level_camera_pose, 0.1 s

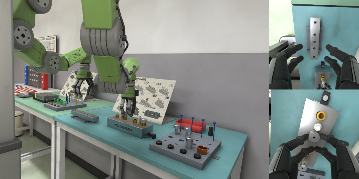R -21 243 912, 1 100 1, 32 -1 95, 27, tips 18 -21 147, 18 22 147, -18 7 142, -18 -8 142. L -293 170 1043, 0 100 0, 63 0 78, 60, tips 18 38 147, 18 -38 147, -18 -38 147, -18 38 147. Base. Camera 299, 1 12 99, 100 -6 0
R495561478501600501532499595027t500500500i500500500m500500500r500500500 L427542511500600500563500578060t500500500i500500500m500500500r500500500 B500500500

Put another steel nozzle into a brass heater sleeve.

R495560478501600501532499595037t500495500i500506500m500511502r500489502 Li500500501m500500501r500500501
